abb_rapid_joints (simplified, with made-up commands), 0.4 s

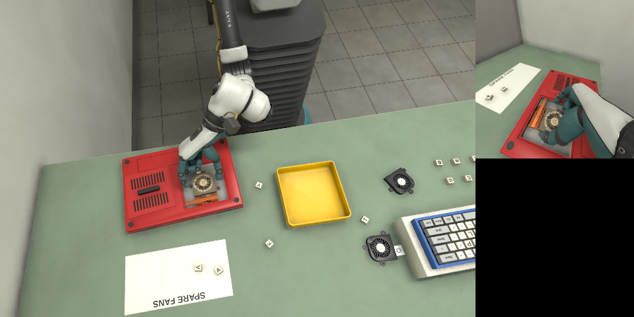R joints 41 -3 98 -39 -96 82, 598 -314 58, 50 3 -87, 6 -100 0, 44, tips 15 6 124, 15 87 126, 6 44 74, -10 40 66, -22 39 60. Torso joints 209. Base. Camera 896 -262 708, -46 6 -89, 17 98 -2
MoveAbsJ [40.8,-3.1,98.5,-38.7,-95.9,81.6], v10, fine, tool0;
g_MoveTo 44.2;
Set_thumb [15.2,6.4,124.5];
Set_index [15.4,87.4,125.7];
Set_middle [6.1,43.6,74.4];
Set_ring [-9.7,40.5,65.9];
Set_little [-21.6,38.8,59.9];
Set_torso [209.0];
Set_base [0.0,0.0,0.0];

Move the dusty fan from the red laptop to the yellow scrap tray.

MoveAbsJ [37.6,-3.0,97.4,-38.4,-92.5,84.1], v80, fine, tool0;
g_MoveTo 44.4;
Set_thumb [15.2,6.3,124.4];
Set_index [15.5,87.6,125.7];
Set_middle [6.1,43.6,74.5];
Set_ring [-9.8,40.8,65.7];
Set_little [-21.4,38.8,60.0];
Set_base [-0.1,0.2,0.0];
